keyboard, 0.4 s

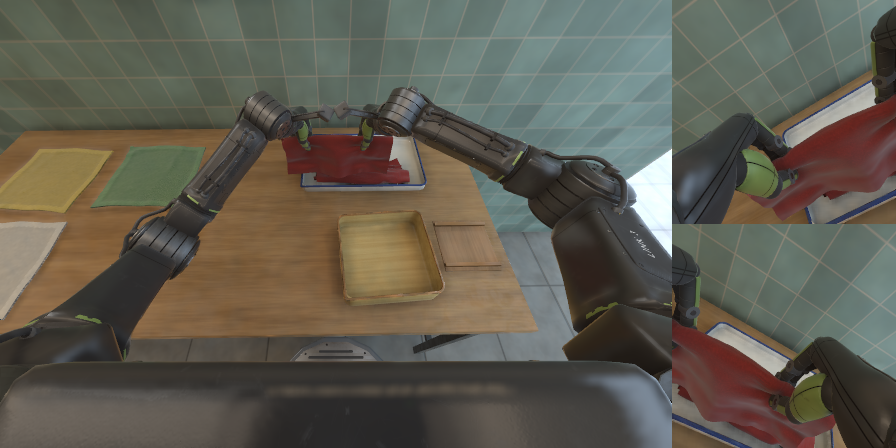R 73 428 533, -14 97 18, 1 -18 98, 1, tips 16 32 125, 24 50 126, 7 46 125, -10 43 56, -22 41 51. L -77 436 536, 16 97 18, 0 18 -98, 0, tips 16 -35 125, 25 -50 125, 6 -46 124, -10 -43 56, -22 -42 51. Base. Head 0 57. Camera 585, 0 84 54, 100 0 0

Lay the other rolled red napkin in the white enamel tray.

R> x1 B 4 -18 0.0
